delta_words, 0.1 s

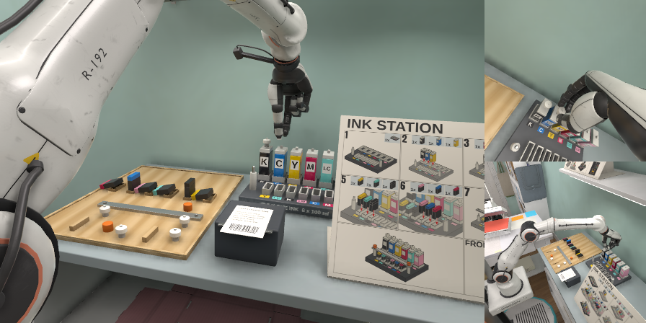R 114 166 897, 1 100 -2, 30 1 95, 13, tips 21 47 176, 33 83 178, 9 79 177, -15 60 80, -31 60 72. Base. Camera 347, 1 28 96, 100 -2 0

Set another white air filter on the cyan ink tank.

R right 9 down 11 away 5 ccw 1 close 13t501509498i499494498m500497499r500500500l501499501 B500500500
